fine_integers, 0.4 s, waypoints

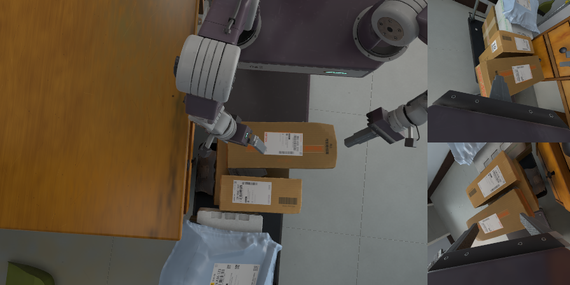R 343 -122 697, 17 43 -89, -24 -86 -46, 110. L 311 214 643, 37 -56 -74, -39 -82 43, 0. Camera 434 -213 1704, -9 0 -100, -7 100 1
34297,-12159,69682,-26495,3729,-1539,11000,31067,21414,64253,24878,-3819,6476,0

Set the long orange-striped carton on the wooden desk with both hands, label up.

34769,-12792,62723,-27267,250,-2673,11000,30417,22593,58270,25339,-2295,6046,6
